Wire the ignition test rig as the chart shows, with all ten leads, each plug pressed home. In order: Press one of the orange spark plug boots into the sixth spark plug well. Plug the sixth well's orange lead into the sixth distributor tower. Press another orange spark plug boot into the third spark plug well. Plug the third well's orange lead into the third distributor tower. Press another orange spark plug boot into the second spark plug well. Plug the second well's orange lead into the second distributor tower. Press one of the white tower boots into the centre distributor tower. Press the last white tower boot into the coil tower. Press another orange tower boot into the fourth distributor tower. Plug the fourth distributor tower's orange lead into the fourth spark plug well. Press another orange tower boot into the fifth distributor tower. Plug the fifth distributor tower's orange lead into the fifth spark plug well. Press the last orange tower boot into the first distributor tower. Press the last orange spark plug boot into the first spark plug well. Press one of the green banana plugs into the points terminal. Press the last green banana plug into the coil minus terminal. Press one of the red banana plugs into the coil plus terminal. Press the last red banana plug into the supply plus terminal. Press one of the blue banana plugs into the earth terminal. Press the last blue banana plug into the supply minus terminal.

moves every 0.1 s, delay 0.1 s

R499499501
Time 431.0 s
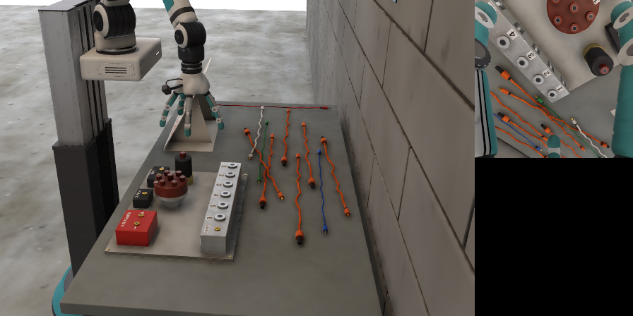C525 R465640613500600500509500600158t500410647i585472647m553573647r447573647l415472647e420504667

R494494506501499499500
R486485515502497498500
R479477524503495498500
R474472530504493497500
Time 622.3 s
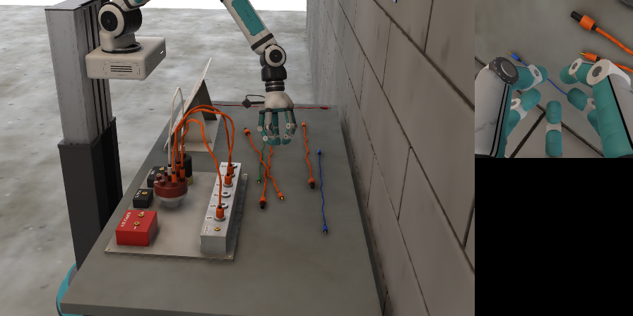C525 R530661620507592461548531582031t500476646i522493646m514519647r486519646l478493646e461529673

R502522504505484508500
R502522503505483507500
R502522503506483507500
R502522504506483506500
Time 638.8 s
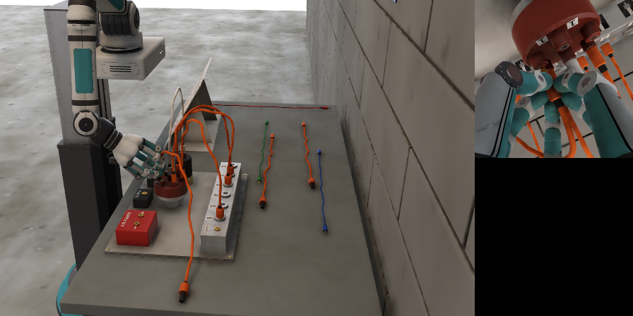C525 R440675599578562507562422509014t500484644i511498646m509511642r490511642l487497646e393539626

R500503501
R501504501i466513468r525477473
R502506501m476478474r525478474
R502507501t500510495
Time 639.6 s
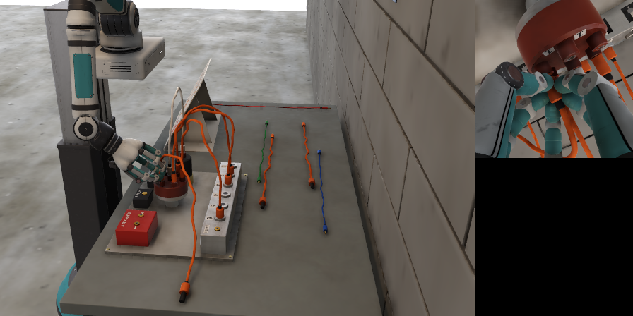C525 R440678599578562507562422509015t500485643i512499646m509512642r490513642l488498645e393542624

Rt500519486i465508469m481475477r519474477l535508470
Rr519474477l535507470
hold
Rt500516489i468507473m482477480r519477480l532507474
R501503501t500507495i484504489m491489492r509488492l516504490
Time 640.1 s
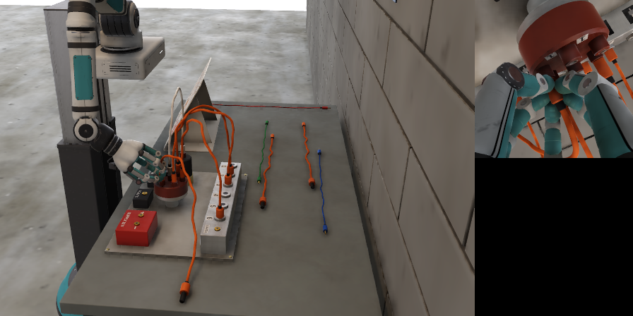C525 R440679599578562507561422509015t500487642i511500645m510512643r489513643l488499645e393542624

R500499501t500499500i499500500m500499500r500499500l501500500
R499499501i501500500m500500499r500501500l499500500
R499499501m500500499
R496497501t500499500i500500499m500500499r500500499l500500499
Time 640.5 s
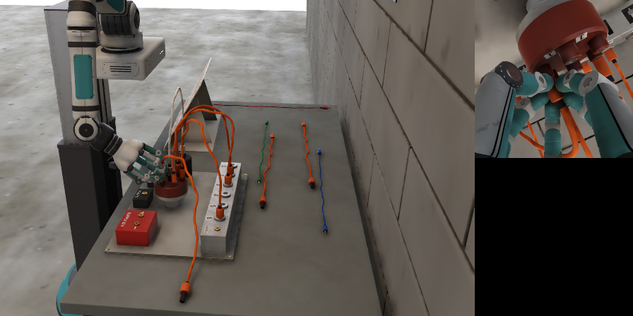C525 R440678599578562507562422509019t500485643i513499646m511514644r488515644l486498646e393542624

R493493501t500498500i501500499m501500500r500500499l499500499
R488489500i502499499m501501500r499501499
R484486500m501500500
R480483499t500499501i502498501m500501501r499502501l497498501
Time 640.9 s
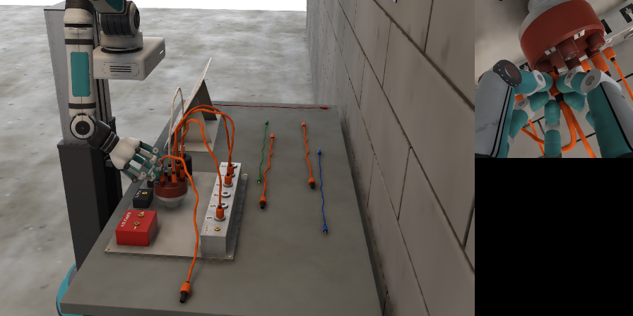C525 R436675598578562507562422509021t500483643i515499645m512515643r487515643l485498645e389538626

R477481499t500496502i505496501m501502502r499503502l494496501
R483486499t500495503i507495501m501503503r499503503l493496501
R493494500t500495502m501503502r500502502l495497501
R500499501t500497502
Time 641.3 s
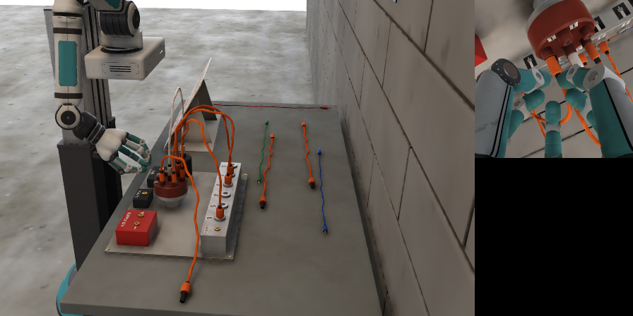C525 R428669598578562506562422509028t500479645i520494646m513517646r485519645l479494646e385534629

Rt500498501l499499500
Rl499499500
Rt500499500
hold
R501500501
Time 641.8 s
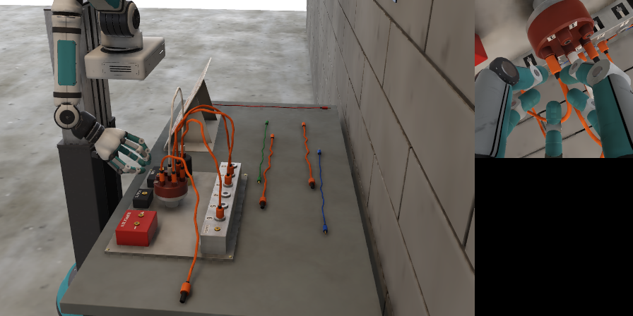C525 R428669598578562507562422509031t500476646i522493646m514518646r486519646l477493647e385534629

Rm501501500
R501500501
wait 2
B500499500
B500495500
B500489500
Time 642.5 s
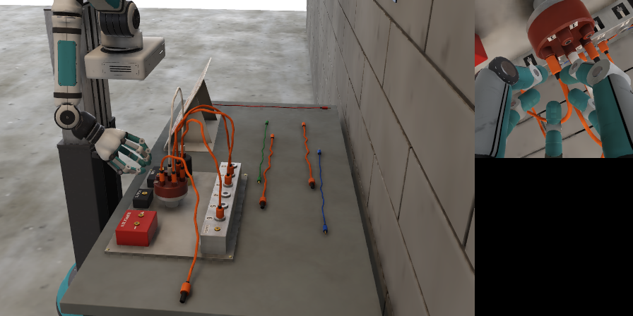C525 R428669597578562507562422509032t500476646i522493646m514519646r486519646l477493647e385535629

B500481500
B500473500
B500466500
B500460500
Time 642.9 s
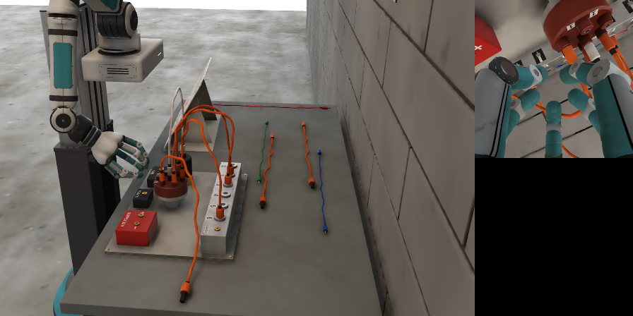C525 R427669589578562506562422509032t500476646i522493646m514519646r486519646l477493647e384535621

B501455500
B501450500
B500446499
B500443499
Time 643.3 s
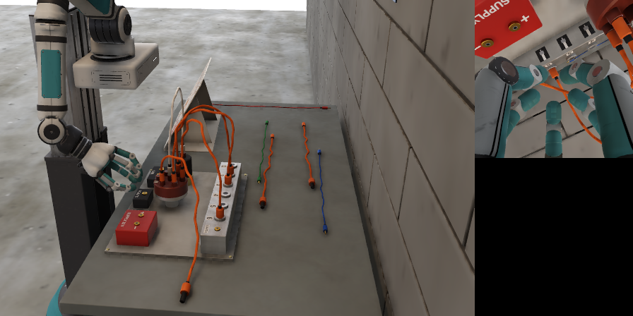C525 R426669565578563507562422509032t500476646i522493646m514519646r486519646l477493647e382535596

B500441500
B501440500
B501439500
B500439500
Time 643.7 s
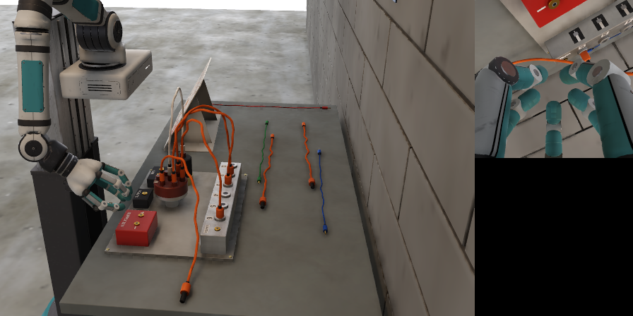C525 R423669539578562507562422509032t500476646i522493646m514519646r486519646l477493647e380535570

B500441500
B500444499
B500447499
B500451500
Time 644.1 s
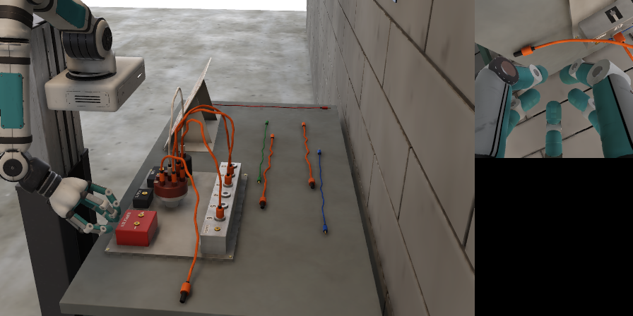C525 R421669514578562506562422509032t500476646i522493646m514519646r486519646l477493647e378534546

B501456500
B501461500
B500468500
B500475500
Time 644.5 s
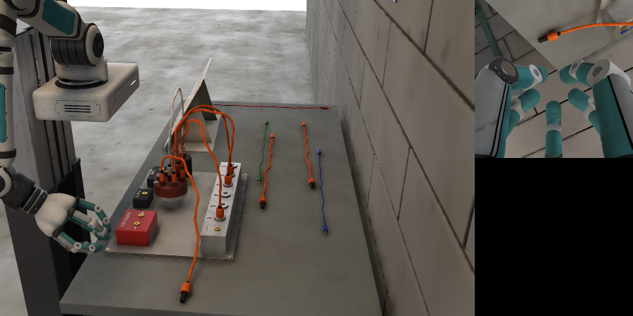C525 R420669497578562507562422509032t500476646i522493646m514519646r486519646l477493647e377534529

B500482500
B500489500
hold
hold
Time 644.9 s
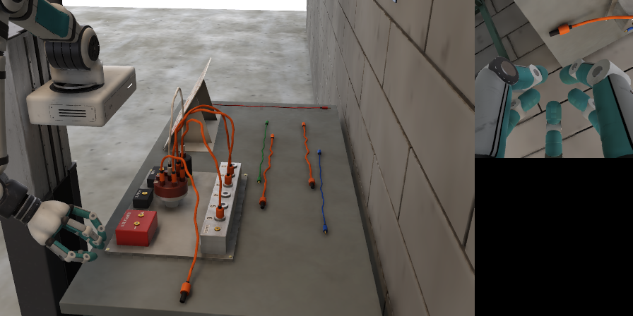C525 R419669492578562507562422509032t500476646i522493646m514519646r486519646l477493647e376534524

hold
hold
hold
R508488493496496504500t500497500i503498500m502502500r498503500l497499500
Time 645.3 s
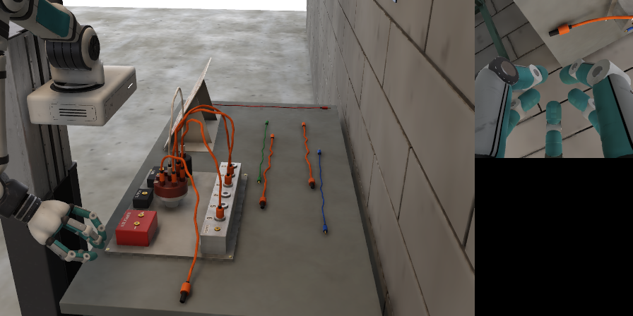C525 R419669492578562506562422509032t500476646i522493646m514519646r486519646l477493647e376535524

R515475486492492509500t500493500i507497500m504505500r496506500l494498500
R519468482489490511500l494498500
R520468482489490511500
R520469481489489511500
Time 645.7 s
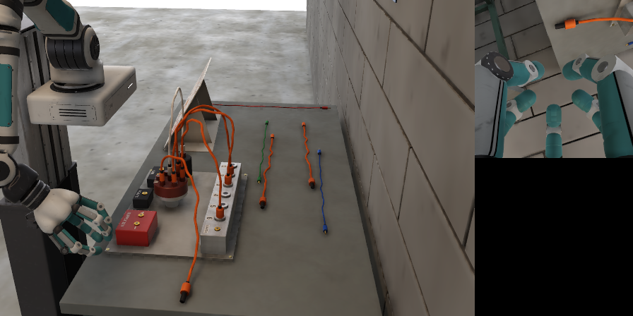C525 R425659486569572507569432525043t500470646i528491646m518523646r482524646l472491646e383526529

R521469482489489512500
R523470484489490512500m500501500
R526471486489490511500
R530474490489489511500
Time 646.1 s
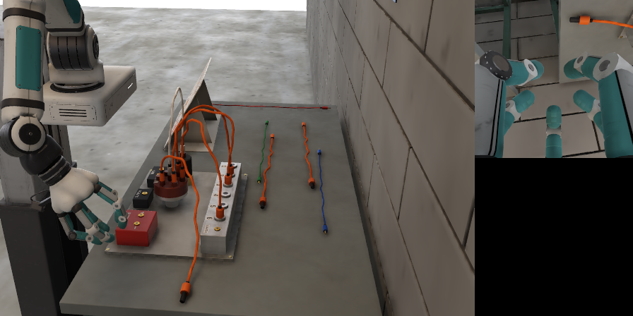C525 R434647478554584504574451546045t500469646i529490646m518525646r482525646l471491647e393516539

R533478495489489511500
R537485502489489511500
R538491508489489511500
R538498514488490511500
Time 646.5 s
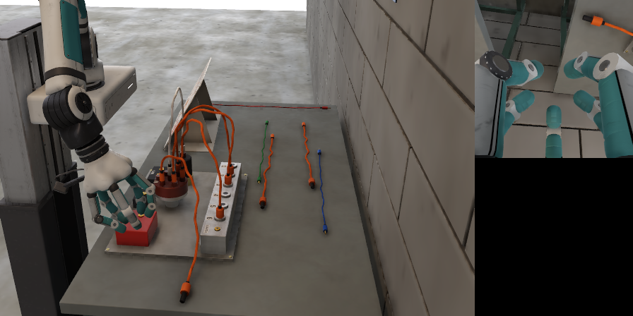C525 R451639477537593496570475567046t500469646i529490646m518525646r482525646l471491647e404510549

R535506518488490511500
R530514522489490512500
R524520524490490512500
R517523523490490510500
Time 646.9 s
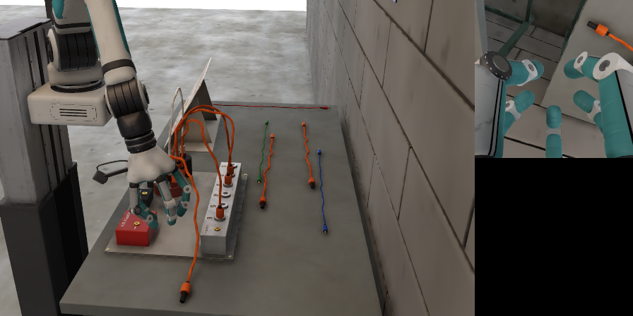C525 R463643484524596486562496578046t500469646i529490646m518525646r482525646l471491647e412509553

R511524521490490509500
R507523519491492508500
R504520516493494507500
R501517514494494507500
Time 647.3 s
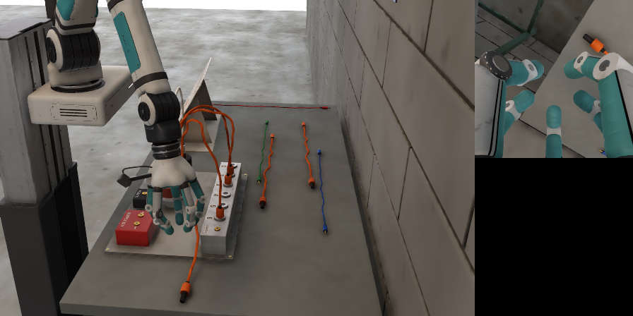C525 R467654492513596475551515585046t500469646i529490646m518525646r482525646l471491647e420511555

R501516512494494506500
R501516512494495506500
R500517512494495506500
R500517512494495506500
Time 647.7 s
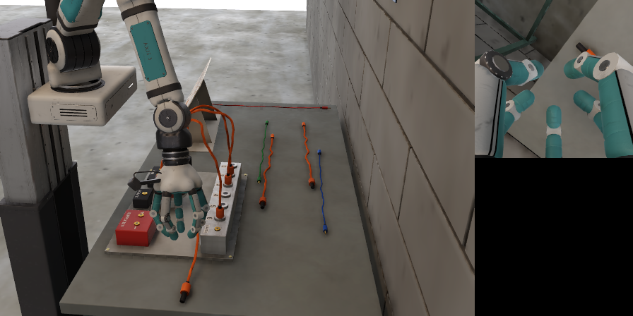C525 R468662498506594467540528587046t500469646i529490646m518525646r482525646l471491647e428515556

R500517512494494506500
R500520514493493507500
R500525517492492508500
R501529518490491509500
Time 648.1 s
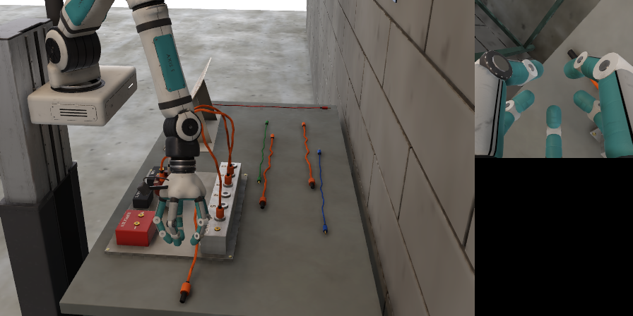C525 R468672504500591458528540587046t500469646i529490646m518525646r482525646l471491647e437521556

R501533518489490510500
R501535515490491509500
R500536509493493507500
R499529505496496504500
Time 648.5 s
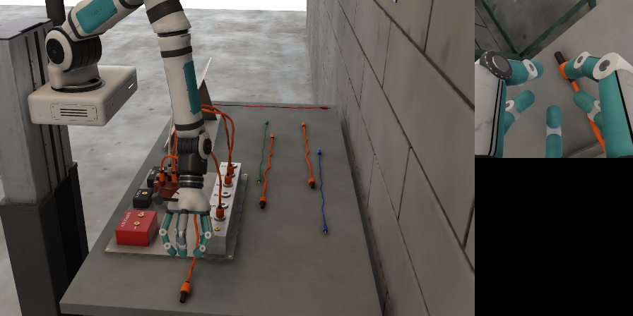C525 R469685509495584446512554584046t500469646i529490646m518525646r482525646l471491647e448532557

hold
R499502501
hold
hold
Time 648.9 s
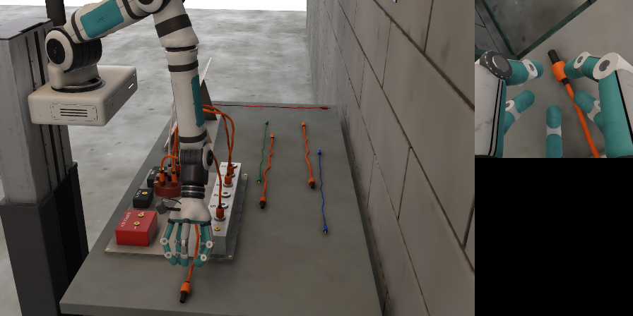C525 R469690510494583444509556582046t500469646i529490646m518525646r482525646l471491647e453539556

hold
R499499500
R498499499
hold
hold
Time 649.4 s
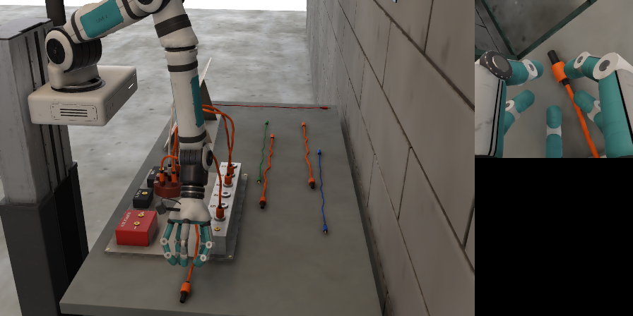C525 R468690509494583444509556582046t500469646i529490646m518525646r482525646l471491647e453539556

R499499500
hold
R499501499500501500500
R499512493500504500500
R499522488500506500500
R498524487500505500500
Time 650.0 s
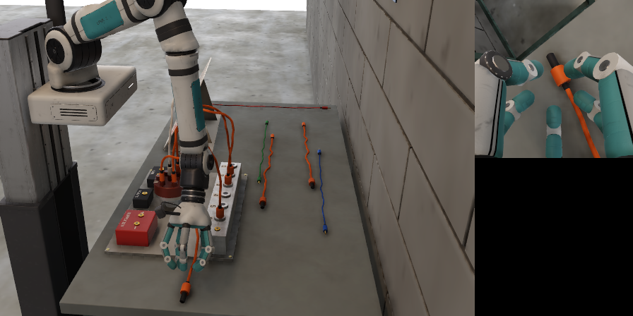C525 R468694507492583445512556582046t500469646i529490646m518525646r482525646l471491647e454541555

R497520489
R498514494
R499510499
R499506501
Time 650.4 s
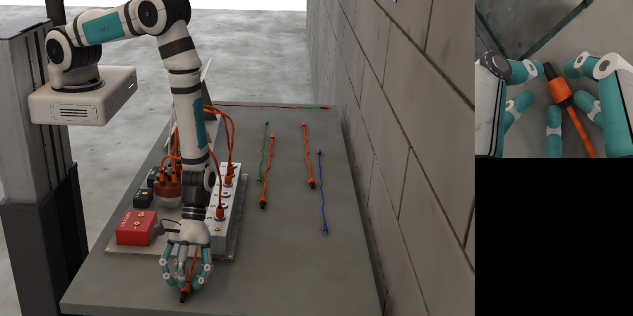C525 R468703504490583445514556582046t500469646i529490646m518525646r482525646l471491647e456551550

R499504501
hold
Rt500501500i499501500m500499500l502500500
R499500501t500504500i496502500m498497501r502497501l505501500
R499501502t500504500
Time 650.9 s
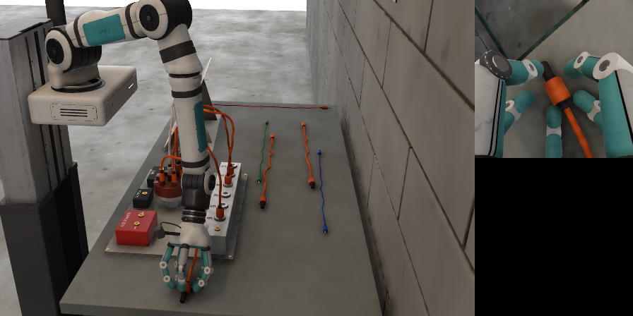C525 R468704504490583445514556582045t500469646i529490646m518525646r482525646l471491647e457552550

R500501502t500504500i496501500m497497500l505502500
R500501502t500504500i496501500m497496500r503497500l505502500
R500501502t500504500i496501500m497496500r503497500l505502500
R499501502t500504500i496501500m497497500r503497500l505502500
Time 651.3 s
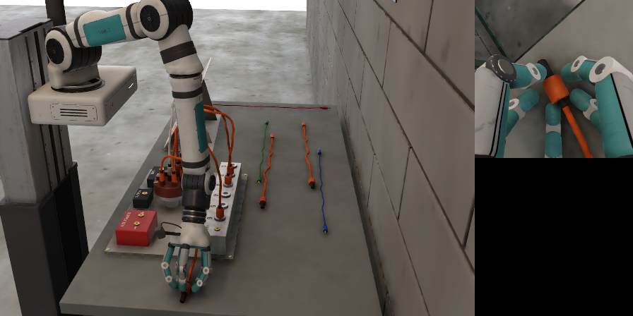C525 R468704504490583445514556582035t500474646i525492646m515520646r484520646l477492647e457553551

R499501502t500504500i496501500m497497500r503497500l505502500
R499501502t500504500i496501500m497497500r503497500l505502500
R500501502t500504500i495502500m497497500r503497500l505502499
R500501502t500499500i495502500m500501500r500502500l506502499
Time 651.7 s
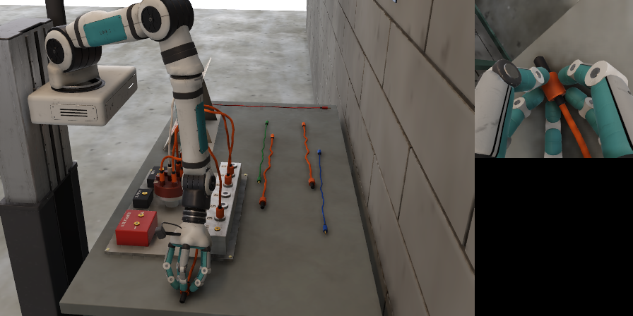C525 R468705505490583445514556582025t500479647i520493647m513516646r487516646l482494647e457553551

Ri495502500l501500499
R499500501t500500499i495502500
Rt500506498i495501497m495496498r503496499l506502497
Rt500510496i491503494m492491495r507491496l513504494
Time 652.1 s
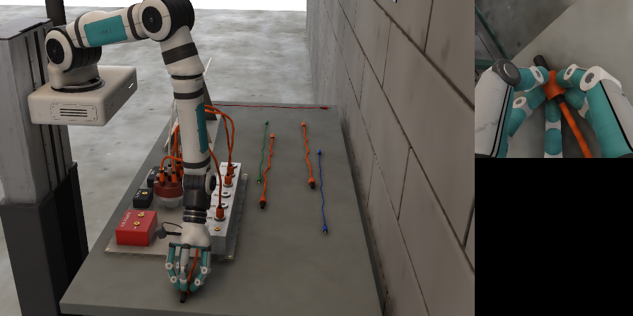C525 R468705506490583445514556582025t500478647i516495647m513515646r487516646l483494647e458553551

Rt500512494i487504490m490487492r510487492l518506490
Rt500509496i490503493m493491494r507491494l514505492
Ri490503495l512504493
R499496500i491503495m494492495r506491495
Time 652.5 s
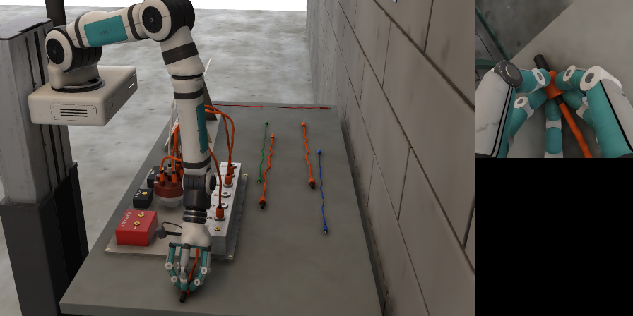C525 R468705506490583445514556582020t500481646i514495645m511513645r489514645l485495646e458553551

R499491500
R499485500
R499481501m494493496r505490495l512505493
R499476500t500506497i492502495m495495497r504491495l511504494
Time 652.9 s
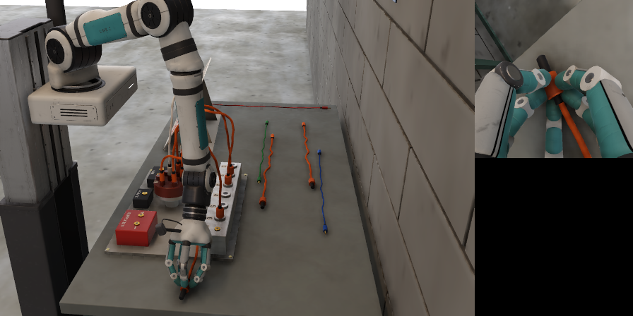C525 R468701506490583445514556582019t500481646i515496646m510512645r490514645l485495646e456548552

R499474500
R499482500
Ri492502496r504491495
hold
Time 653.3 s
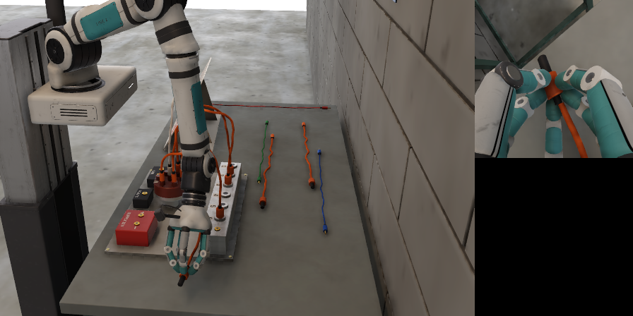C525 R468693506490583445514556582019t500481646i515496645m510512645r489514645l485495647e454542554

hold
hold
R502483503498499501500t500507497i491502495r504490495l512505493
R505467506497497502500
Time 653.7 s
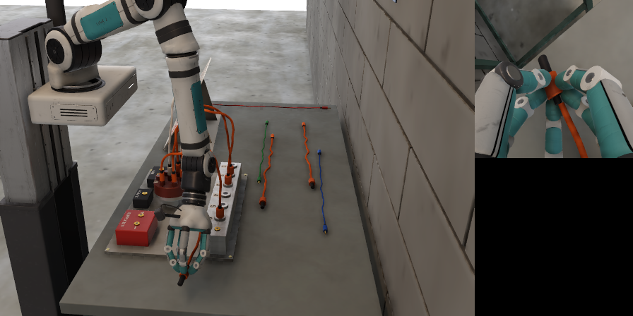C525 R468693506490583445514556582019t500481646i515496646m510512645r489514645l485495647e454542554

R512458513497495505500t500508496i490503494m495494496r504488494l513506492
R519456518497493509500i489503494m495493495r505488493l514506491
R524456522497493511500t500509495i488503493m494492494r506486492l515506490
R525458523498494510500m494492495l515507490
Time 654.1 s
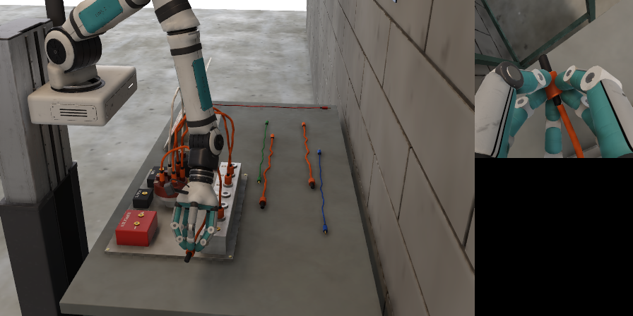C525 R473677510488580441504560580018t500482646i514496645m510512645r489514645l486495646e451530563

R525459524501495509500
R526460525503495508500l515507490
R526462526505496507500
R527463527507497507500
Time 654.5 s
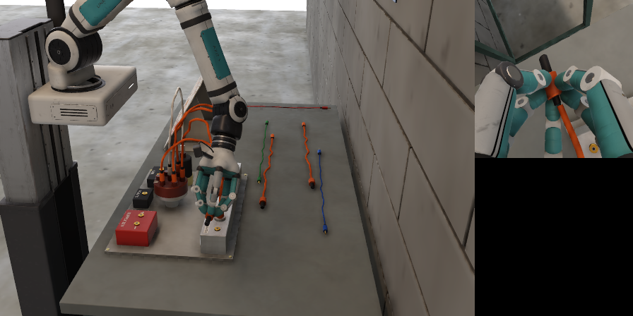C525 R485659521483578440489560580017t500482646i514496645m509511645r489514645l486495646e448521576

R527464528510497506500
R528465529512496505500
R527469532514495504500
R525475534516495504500i488502494m496493496
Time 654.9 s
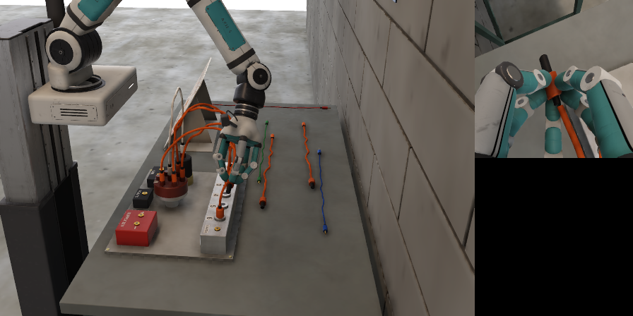C525 R497644534479583449480547586017t500482646i514496645m509511645r489514645l486495646e444515583

R522483535517494504500
R519492534517493505500
R514501532517493505500i489502494r505486492l516508490
R510508530517494505500
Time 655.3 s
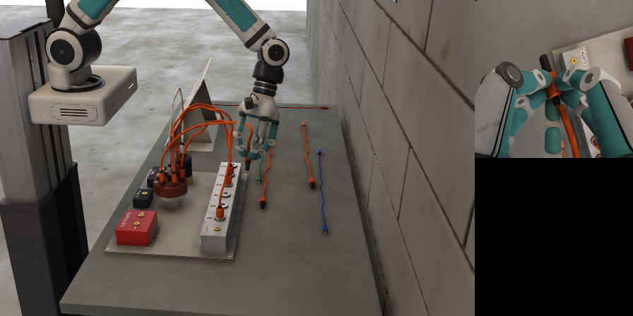C525 R507636550477592468469524592017t500482646i514496645m509511645r489513645l486495646e444514586

R506513527517495506500
R503518524517495506500
R500522519518496506500
R497525515518497506500
